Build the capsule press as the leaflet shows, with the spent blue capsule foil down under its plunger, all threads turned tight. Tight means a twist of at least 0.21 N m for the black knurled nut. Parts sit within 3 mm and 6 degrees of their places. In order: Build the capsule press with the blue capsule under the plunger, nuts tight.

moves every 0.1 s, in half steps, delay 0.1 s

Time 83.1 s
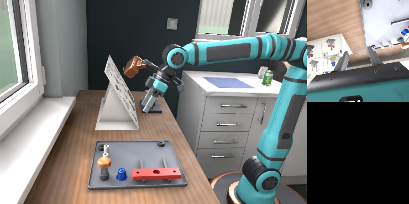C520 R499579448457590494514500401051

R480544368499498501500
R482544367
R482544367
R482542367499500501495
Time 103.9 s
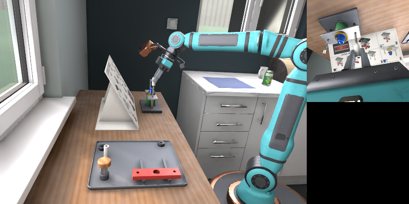C520 R508570528454589493515500401017

R503564497
R503560497
R503550497
R501536499
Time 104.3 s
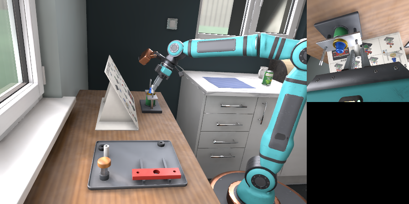C520 R508581528454589493515500401017

R501522499
hold
R504504499
hold
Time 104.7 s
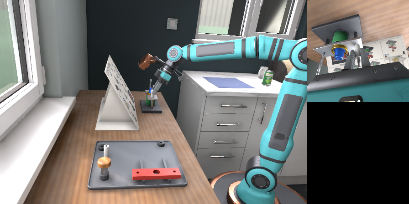C520 R508585528454589493515500401017

hold
R501498499
hold
R501498499500500500512
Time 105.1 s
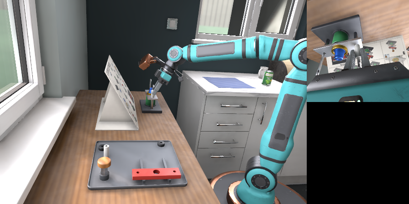C520 R508585528454589493515500401017

hold
hold
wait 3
R507478499
R513456499
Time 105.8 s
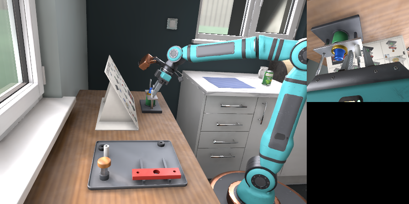C520 R508585528454589493515500401029

R520420497
R523396492
R519384470
R510390445
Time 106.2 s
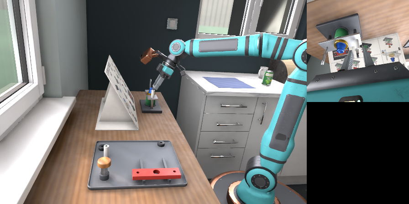C520 R511572528454589493515500401029

R492430412
R477474391
R463510377
R459528375
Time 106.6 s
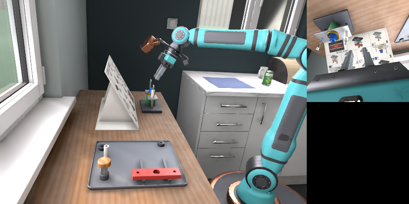C520 R508563511454589494514500401029

R456536375
R456540375
R455542374
R455542374
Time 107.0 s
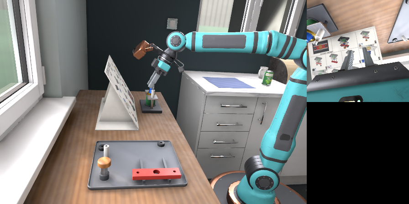C520 R501568493455589494514500401029

R455542374
R455542374
R455542374
R455544374499500501503
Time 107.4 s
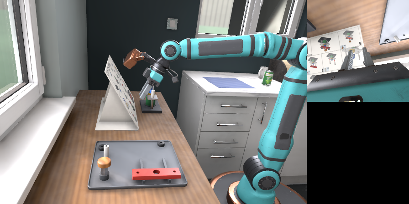C520 R493575471454589494514500401029

R455544374
R455544374
R455542374
R455542374
